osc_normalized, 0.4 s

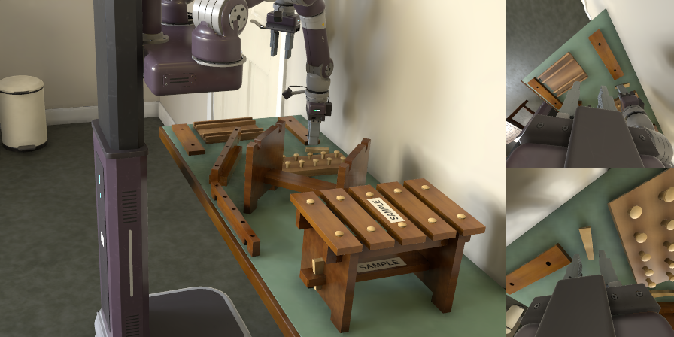R 439 28 45, 0 1 -100, -35 -94 -1, 34. L 400 222 256, -1 0 -100, 70 -71 -1, 36. Base. Camera -455 -1730 842, 34 84 -42, 94 -35 5

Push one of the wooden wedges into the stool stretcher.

[0.002, 0.001, -0.177, 0.000, 0.000, 0.000, 0.28, 0.000, 0.000, 0.000, 0.000, 0.000, 0.000, 0.23, 0.000, 0.000, 0.000]
